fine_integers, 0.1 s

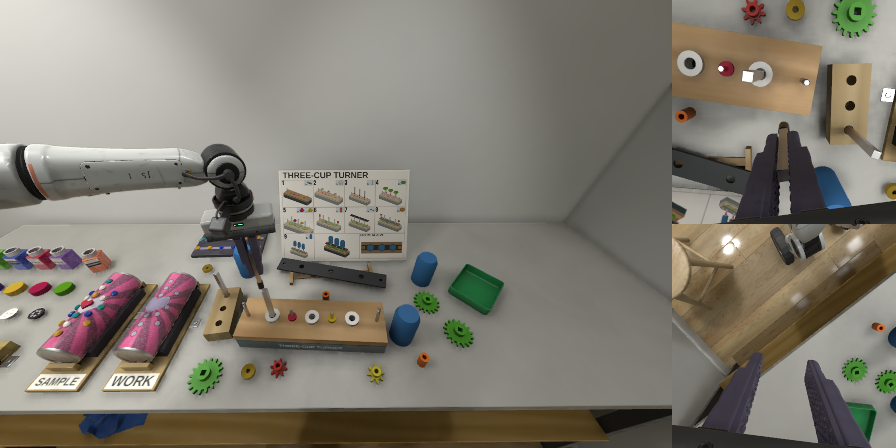R 268 -350 328, 0 0 -100, 61 79 0, 45. L 475 263 157, -1 1 -100, -41 91 1, 9. Base. Head 10 38. Camera 156 14 570, 78 13 -61, 17 -99 0
26778,-35032,32843,10148,29715,-16,4539,47517,26293,15654,6552,-30674,-131,904,0,0,0,1667,6619

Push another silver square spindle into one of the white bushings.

26750,-35031,32842,10150,29718,1,4539,47671,21157,15654,5072,-30953,2,4,-5,-1,2,1641,6624
